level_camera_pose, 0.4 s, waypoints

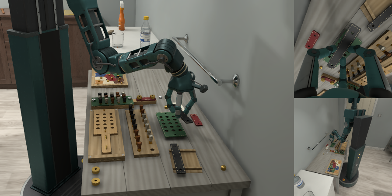R 139 489 919, 1 100 -1, -95 0 -31, 34, tips 0 -28 153, 20 12 152, -21 12 152. Base. Camera 576, 2 43 90, 100 -5 0
R535622480501600499405500469034t500500500i500500500m500500500 B500500500

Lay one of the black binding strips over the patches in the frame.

R525623516500600499416500445019t500509497i495495498m504495498
